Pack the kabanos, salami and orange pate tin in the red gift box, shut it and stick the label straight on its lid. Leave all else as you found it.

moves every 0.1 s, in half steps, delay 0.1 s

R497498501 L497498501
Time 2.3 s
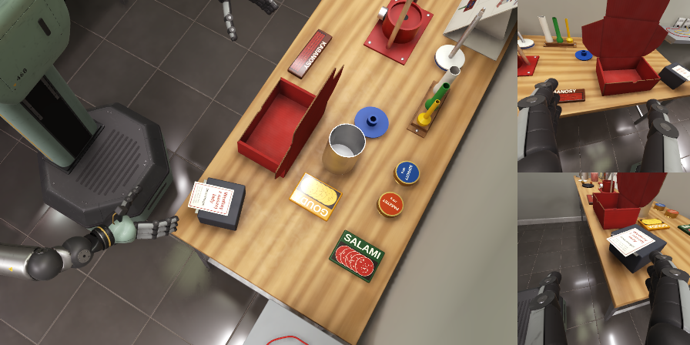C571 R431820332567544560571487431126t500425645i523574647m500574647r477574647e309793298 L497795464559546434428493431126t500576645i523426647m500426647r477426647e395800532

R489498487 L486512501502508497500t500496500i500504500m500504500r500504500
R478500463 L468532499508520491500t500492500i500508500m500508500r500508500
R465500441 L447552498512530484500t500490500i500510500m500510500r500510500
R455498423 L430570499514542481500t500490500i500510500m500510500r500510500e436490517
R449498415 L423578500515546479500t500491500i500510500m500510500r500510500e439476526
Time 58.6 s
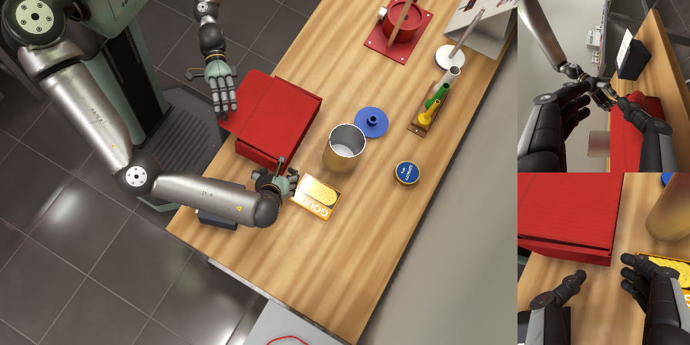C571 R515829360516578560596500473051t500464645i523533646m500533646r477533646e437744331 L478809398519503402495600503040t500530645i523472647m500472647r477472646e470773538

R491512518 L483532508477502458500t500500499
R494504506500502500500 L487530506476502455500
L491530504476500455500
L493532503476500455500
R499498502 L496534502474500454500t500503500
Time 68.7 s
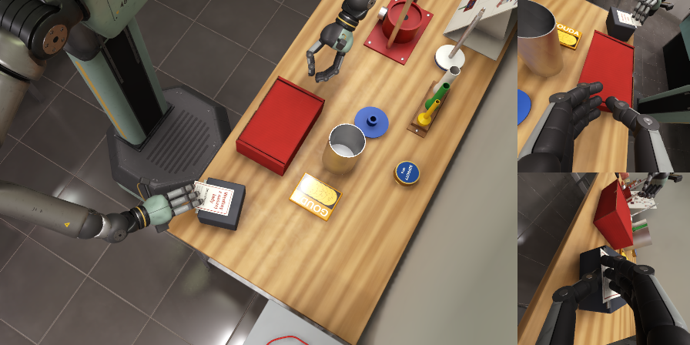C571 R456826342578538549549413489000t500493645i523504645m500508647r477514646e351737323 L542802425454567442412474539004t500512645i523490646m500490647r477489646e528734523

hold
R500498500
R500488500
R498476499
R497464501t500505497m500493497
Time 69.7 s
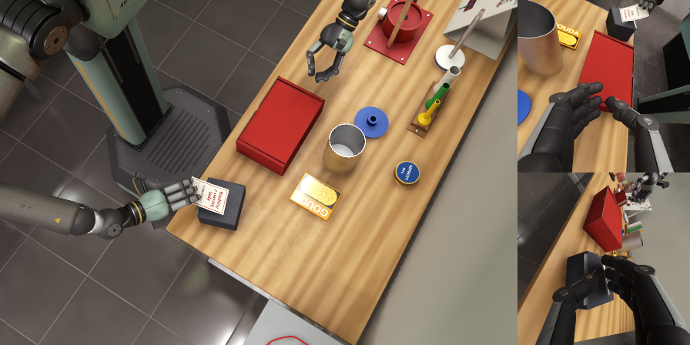C571 R456811342578539549549414489000t500493645i523506646m500507647r477512646e348723319 L542802425454567442412474539004t500512645i523490646m500490647r477489646e528734523

R497450501
R504450505501500498500
R525458527503502495500
R549470554505502491500
R568484572506504490500
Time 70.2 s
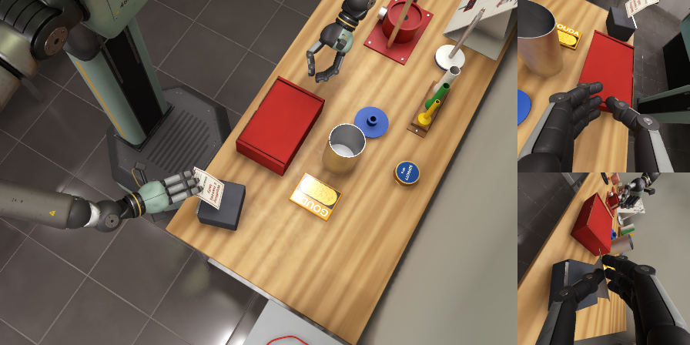C571 R462800348580535549547413487000t500493645i523507646m500507647r477512646e348719318 L542802425454567442412474539004t500512645i523490646m500490647r477489646e528734523

R580498584507504493500
R580504588505506496500e528598524
R577500589501508498500t500503499m500494498e533592527
R576496591500508500500t500504498i500499500m500494497r500499500e540592531
R573494592501510503500t500505498m500493497e544590536
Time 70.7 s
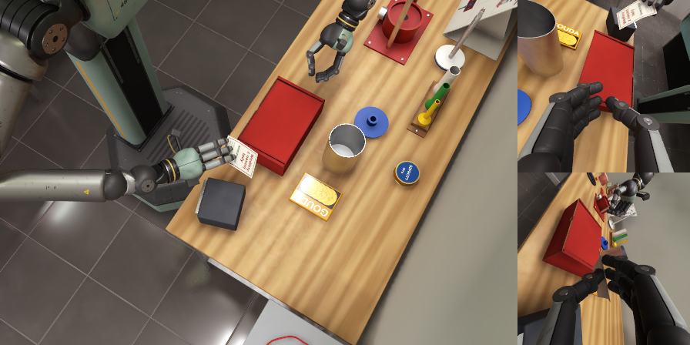C571 R484799371584530545542411481000t500493645i523507646m500507647r477512646e355745325 L542802425454567442412474539004t500512645i523490646m500490647r477489646e528734523

R573488592498512503500i500498500e552588541
R572486593498512503500t500506497i500498499m500492496r500499499
R572486593497514505500
R570488589496516507500r500498499
R556498577495518509500m500491496r500499500
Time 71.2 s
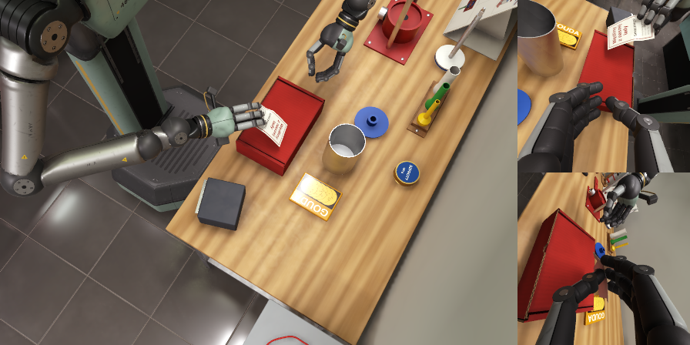C571 R505797395588534533543413477000t500494644i523505645m500507647r477510645e371769340 L543802426454567442412474539004t500512645i523490646m500490647r477489646e528734523

R541508556495520509500i500499500
R519510530497514505500
Rt500504499m500491497
R497500498t500503499i500499500m500492497r500501501
hold
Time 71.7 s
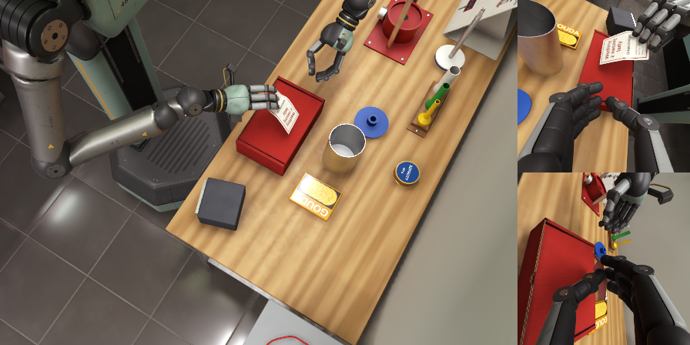C571 R510798402589539524544414475000t500493644i523505645m500507647r477510645e377777350 L543802426454567442412474539004t500512645i523490646m500490647r477489646e528734523

Rt500502500i500501501m500494498r500502501
Ri500501500
R499506497i500501500
R503518495498502499500t500502499
R506530494
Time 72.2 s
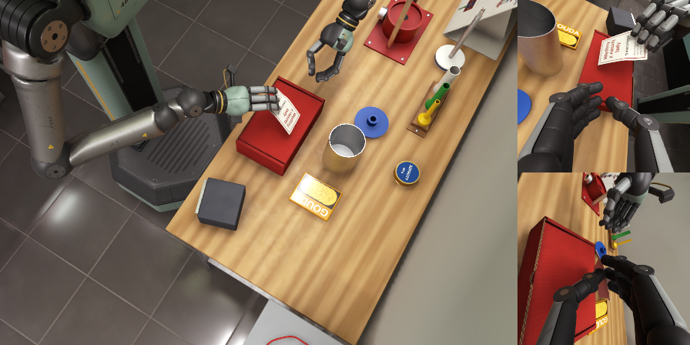C571 R511800402589539523544414475000t500493645i523506646m500507648r477512646e377777351 L543802426454567442412474539004t500512645i523490646m500490647r477489646e528734523

R502542497500502500500
R495546501
R487542506500502500500
R481538507
R481536507e492500505
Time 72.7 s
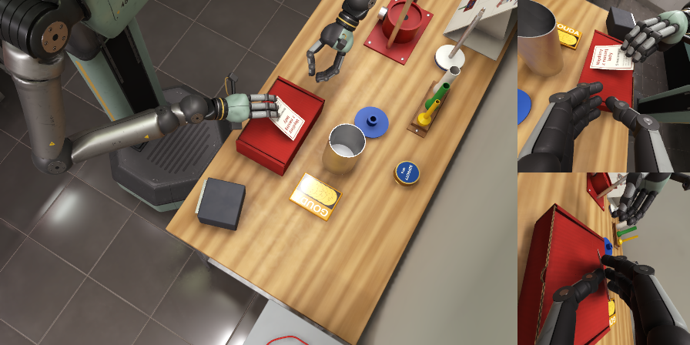C571 R510812402590539522544414475000t500493645i523506646m500507648r477512646e375779355 L543802426454567442412474539004t500512645i523490646m500490647r477489646e528734523

R486530508
R491522504
R493512503
hold
hold
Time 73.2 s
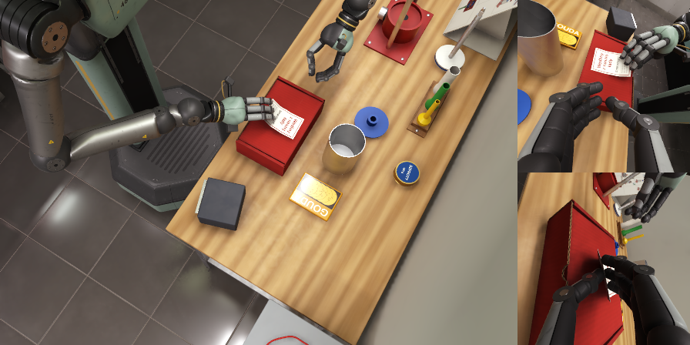C571 R508817403590539522544414475000t500493645i523506646m500507648r477512646e375779356 L543802426454567442412474539004t500512645i523490646m500490647r477489646e528734523

R497498501
hold
R498498503501502498500 L491500488
R499498506501506498500 L481506465
R499500506500506500500 L470512442500502500500
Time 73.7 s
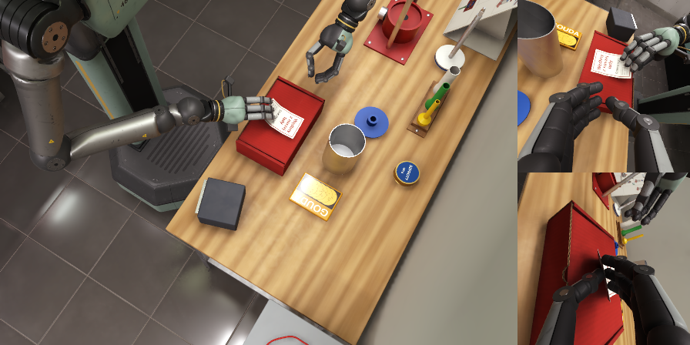C571 R508817404590538520543413474000t500493645i523506646m500507648r477512646e374780357 L541803422454567442412474539004t500512645i523490646m500490647r477489646e528735521

R498500503500504500500 L459516421500504500500
L456518410500504500500
L456518407500504500500
L458522416
L458530430
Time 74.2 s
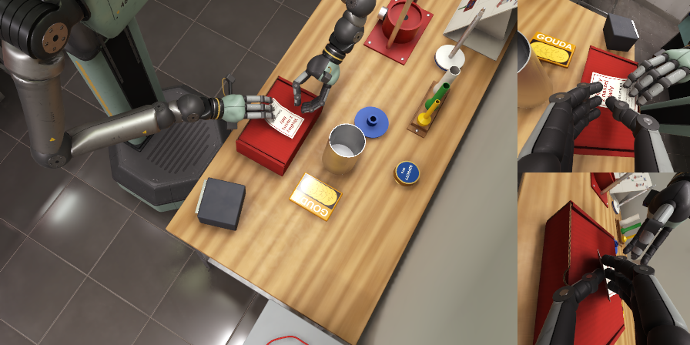C571 R508817404590538519542414473000t500493645i523506646m500507648r477512646e374780359 L530808400452567444414474543004t500512645i523490646m500490647r477489646e529743504

L468536452501500498500e496518457
L481534474
L492528490
L494524499
R500500500t500503499m500494497 L496518502
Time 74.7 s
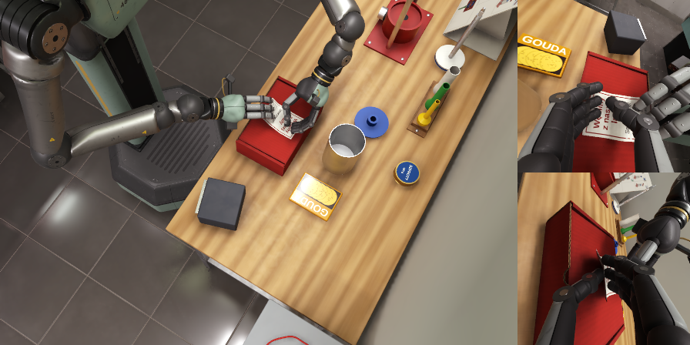C571 R508817404591538519542413473000t500492645i523506646m500507648r477512646e374780359 L526816392452567443413474543004t500512645i523490646m500490647r477492645e528746497

L495514504r500497502
R501500498t500501500m500497499 Lr500495503
R504498498t500500499m500500501 Lr500494504
R504494498t500499500i500501500m500501500 Lr500493505
R501494498r500501500 Lr500491505
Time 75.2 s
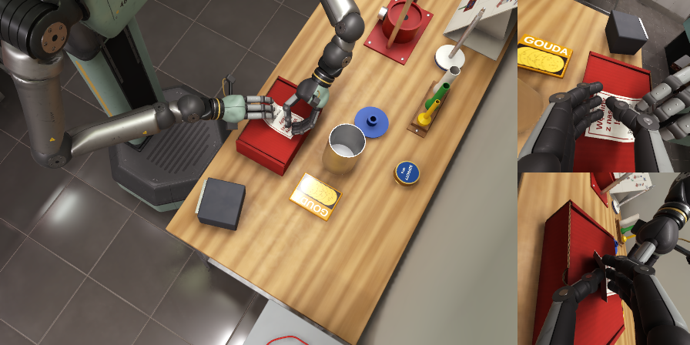C571 R509817404591538519542413473000t500491645i523507646m500508648r477512646e375780358 L526816392453567443413475543004t500512645i523490646m500490647r477494644e528747497

R500494500t500499500i500501500m500502500r500502500 Lr500490505
R501494498t500498500i500501500m500502500r500503500 Lr500489505
R500494500502500504500t500494500i500505500m500505500r500506500 Lr500488506
R497498501506500513500t500491499i500506500m500507499r500506500 Lr500487506
R495498501512500519500t500491499m500505499r500504500 Lr500486506
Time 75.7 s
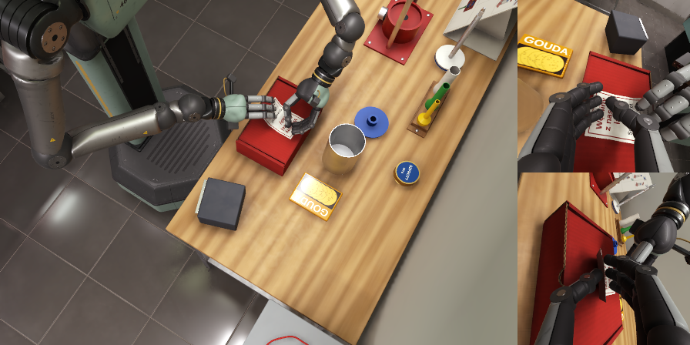C571 R509816404589542519546416471007t500487645i523511646m500512647r477517646e375780357 L526816392453568443413475543004t500512645i523490646m500490647r477494645e528746497

R492498505514500523500r500501500 Lr500485506
R489498507516500524500t500496500r500499501 Lr500484506
R484498511516498524500r500498501 Lr500483507
R476498516514498523500t500499500r500497500 Lr500481507
R470496519510498518500t500501500r500497500 Lr500478507
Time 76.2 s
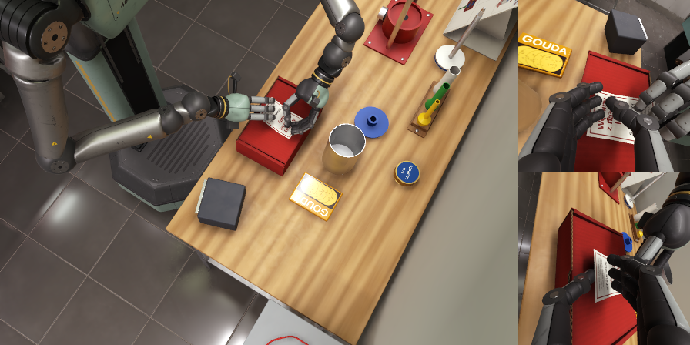C571 R506817405579556526561432460016t500481645i523514646m500515647r477517647e379779354 L526816392452567444413474543004t500512645i523490646m500490647r477497644e528747497

R473498517505500510500 Lr500476508
Rt500502500 Lr500474508
R499500502502500501500t500502500 Lr500475507
Rt500502500 Lr500474507
Lr500473507
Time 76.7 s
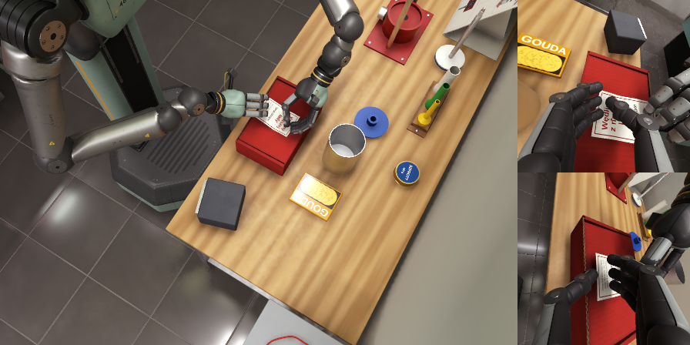C571 R503817407576559527565436459014t500483645i523514646m500515647r477515647e378779354 L525816392452567444413474543004t500512645i523490646m500490647r477494645e528747497

Lr500472507
Lr500471507
L500512504r500470507
L500504504
L501496503r500469507
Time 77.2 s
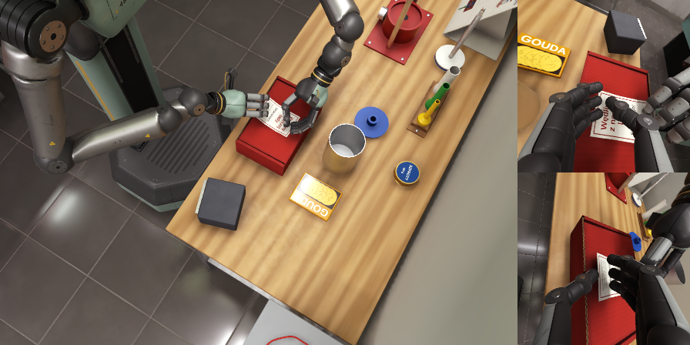C571 R503817407576559527565436459014t500483645i523514646m500515647r477515647e378779354 L525816392452567444414474543004t500512645i523490646m500490647r477491646e528747497

R500502500 L503488499
L503486499
R501502498 L502488501r500483503
R503502495 L501492503r500492502
R504500493 Lr500500501
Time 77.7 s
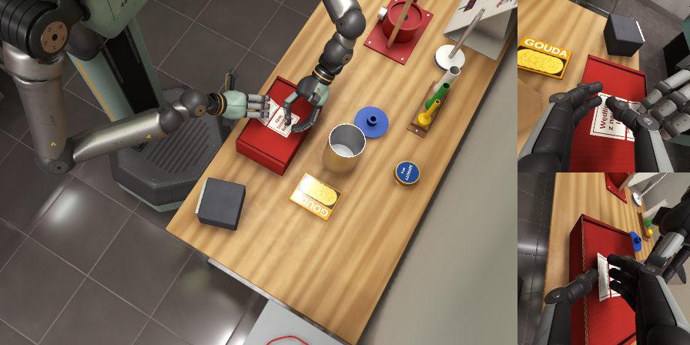C571 R504817406576559527565436459014t500483645i523514646m500515647r477515647e378779354 L526813392452568444413474542004t500512645i523490646m500490647r477468652e528746498

R506498494 Lr500506499
R507498493 L498498499r500509498
R505500491 Lr500516496
R504500493 Lr500515496
R503500495 Lr500512496
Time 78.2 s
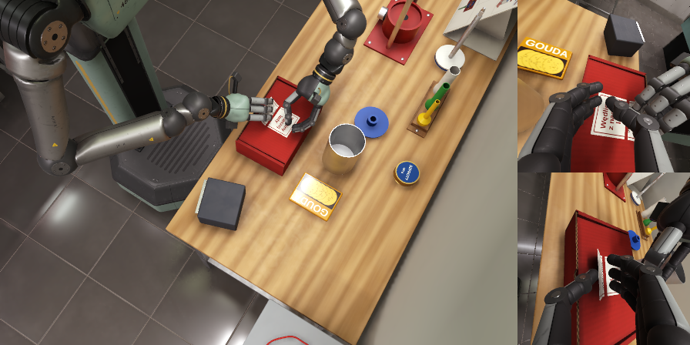C571 R506817404576559527565436459014t500483645i523514646m500515647r477515647e380779353 L526813392452568444413474543004t500512645i523490646m500490647r477483649e528746498

R502498497
Lr500503499
hold
hold
R495500504 L485502505500504500500
R492502505 L471504508500506500500
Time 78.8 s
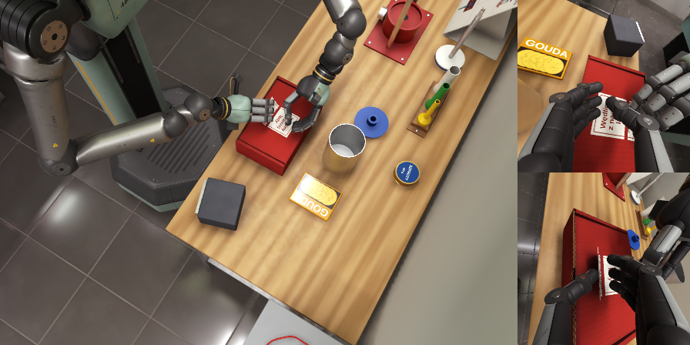C571 R507817404576559527565436459014t500483645i523514646m500515647r477515647e380779353 L526813392452567444413474543004t500512645i523489646m500490647r477489647e528746498

R490502505 L468504511
R490502505 L474502512
R490502505 L478506513
R492500505 L484510511
R493500503 L489512507
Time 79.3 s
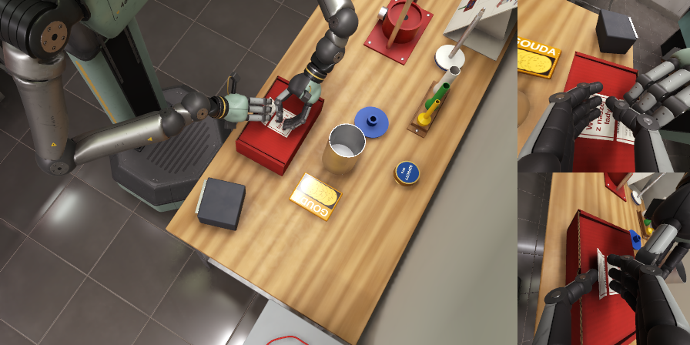C571 R504818405576559527565436459014t500483645i523514646m500515647r477515647e378779354 L519815395451568445414474545004t500512645i523490646m500490647r477489647e526748502

L495510501
L497512501
L496514502
hold
R499500502 Lr500495502
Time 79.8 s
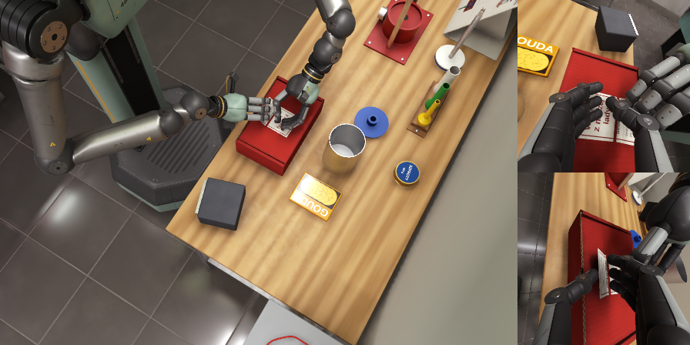C571 R504818405576559527565436459014t500483645i523514646m500515647r477515647e378779354 L519816395451567445414475545004t500512645i523490646m500490647r477493644e526748502

R495500504 Lr500494503
R491502506 Lr500493503
R490502505e497496493 Lr500492504
R488500504e497496493
R488500504 Lr500491504
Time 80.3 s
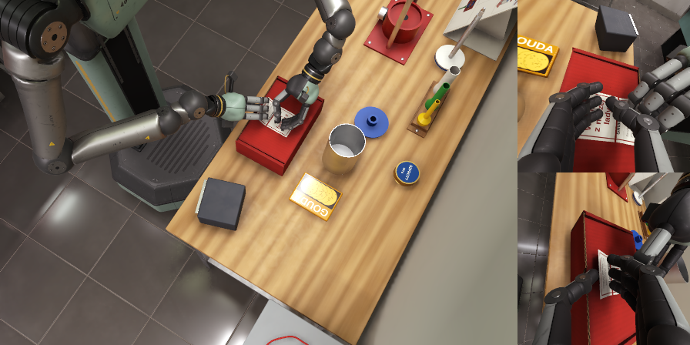C571 R502819406576559527565436459014t500483645i523514646m500515647r477515647e377778353 L519816395451567445414475545004t500512645i523490646m500490647r477493645e526748502

R486500508 Lr500490505
R486500508
R485500509 Lr500489505
R485498509 Lr500488505
R486496508
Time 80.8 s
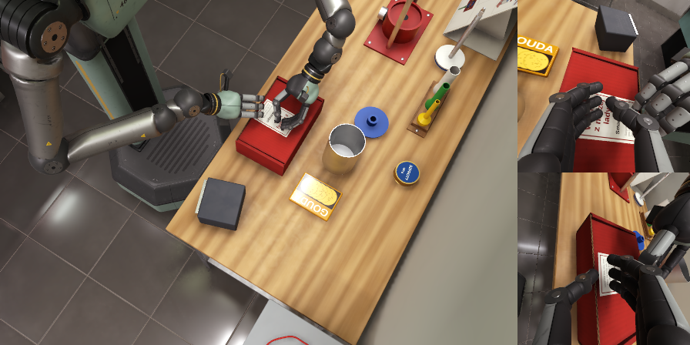C571 R499819409576559528565436459014t500483645i523514646m500515647r477515647e374778354 L519816395451567445414475545004t500512645i523490646m500490647r477493645e526748502

Lr500487505
L495512504r500486506
hold
Lr500485506
R496500502 L496512502r500484506
R481508507495496490500 L504508498
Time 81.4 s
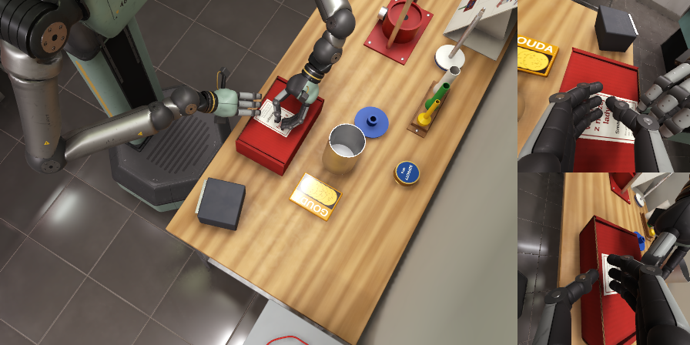C571 R498819409576559527565436459014t500483645i523514646m500515647r477515647e373778354 L519816395451567445414474545004t500512645i523490646m500490647r477493646e526748502

R465514511488494481500 L511504493r500483506
R456518511486494477500 L518504490r500481506
R459518510487496476500 L519504488r500480506
R472526504487498478500 L515506491
R489532495488500481500 L511504493r500480505
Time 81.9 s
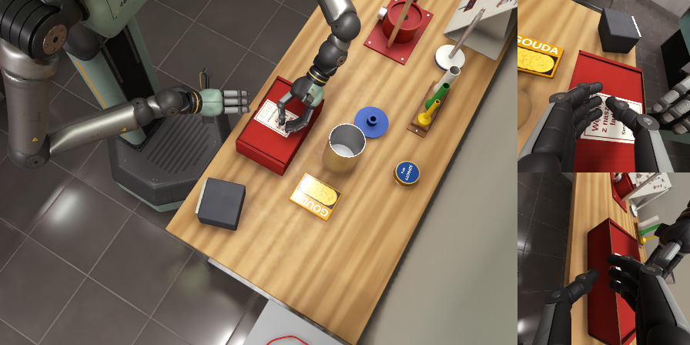C571 R489824412585546525552420470014t500483645i523514646m500515647r477515647e362776358 L522816393450567445415474545004t500512645i523490646m500490647r477492646e527747497

R498536492492500483500 L505498499
R499536490491500485500 L498490503r500480505
R502528492493500489500 L480492514
R506520494496500491500 L466500521r500489502
R509514494497500493500 L467512520r500497500e494504525
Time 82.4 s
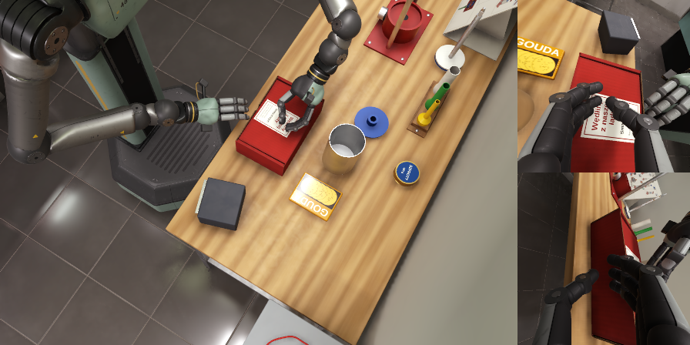C571 R489832409590537522542412476014t500483645i523514646m500515647r477515647e362778361 L520814394451568445414475545004t500512645i523489646m500490647r477474651e527747501

R509512494496500495500 L476522516r500503499
L478522517r500506499
L470520522r500508499
L463518526r500508499
L457516528r500507500
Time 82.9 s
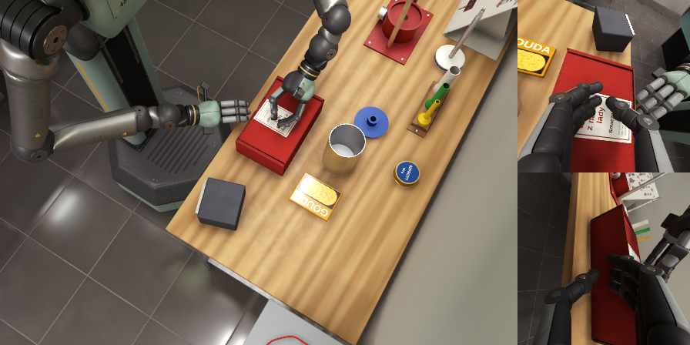C571 R490833409591535522540411477014t500483645i523514646m500515647r477513646e363778361 L515815398452567444414476545004t500512645i523489646m500490647r477480648e525748507

Rr500502501 L450516533r500509499
L440520536r500516497
Rr500503501 L438524537r500523495
Rr500503501 L456510527r500511497
Rr500503501 L469506521
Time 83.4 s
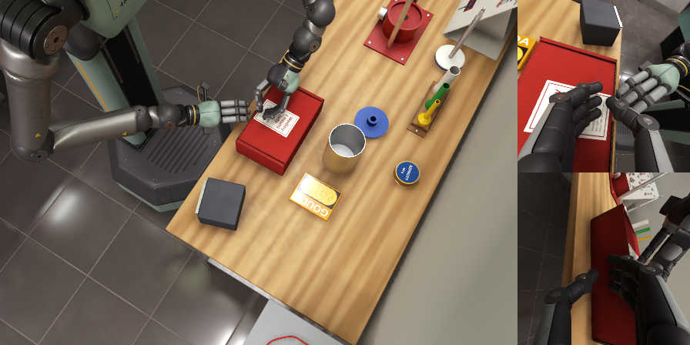C571 R490833409591535521540411477014t500483645i523514646m500515647r477513646e363778361 L503817406451568445414475545004t500512645i523489646m500490647r477495645e522750515

L480502514
R501500498r500504501 L487500506r500500501
L493500503r500497501
L496500502r500495501
Lr500495501
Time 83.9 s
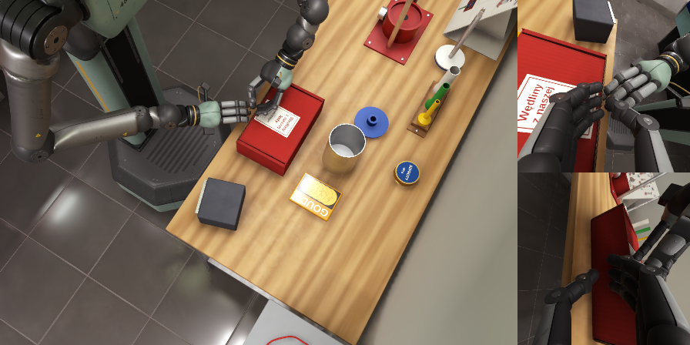C571 R491834408591535521540411477014t500483645i523514646m500515647r477514646e363778361 L501817407451568445414474545004t500512645i523489646m500490647r477494645e521750517

Lr500494501
Lr500494502
R496496500 L500498500r500494502
R479488499r500504502 L500488500r500494502
R460480492t500498500i500503500m500502500r500505501 L503480502r500494502
R453464478t500495500i500506500m500505500r500505500 L514482511r500496501
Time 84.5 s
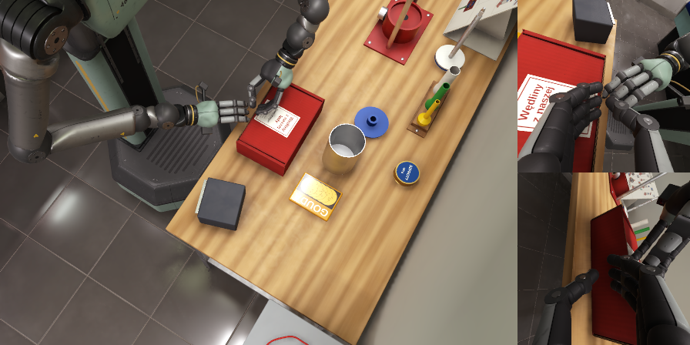C571 R487831408591536521540411477014t500483645i523514646m500515647r477518648e359776360 L502815407451568445414474545004t500512645i523489646m500490647r477488647e521749518

R455448466501500498500t500491500i500509500m500509500r500506499 L521490520r500501500
R459438456t500489500i500511500m500511500r500508499 L521502522
R460436450t500491500i500509500m500509500r500507499 L516510519
R464438443r500505500 L507516511
R465440439e474430435 L501518503r500501500
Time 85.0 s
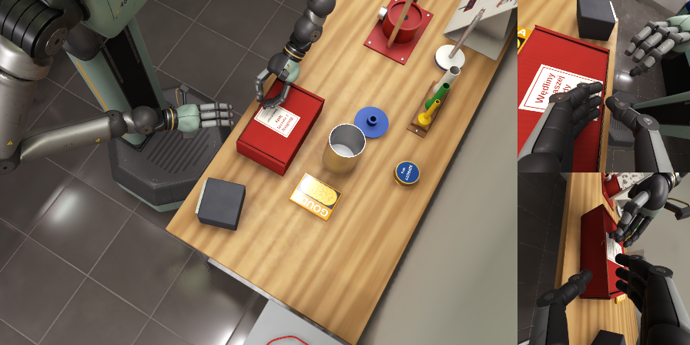C571 R476816396591535522540411477038t500472645i523527646m500527647r477527646e348762346 L507816412451568445414474545004t500512645i523489646m500490647r477489647e521748520

R465440431e479422431 L497514501
R468448434e483422440 L495508501
R480466460e490450463 L492494502
R495488490e499486490 L489482495r500496502
L481480474
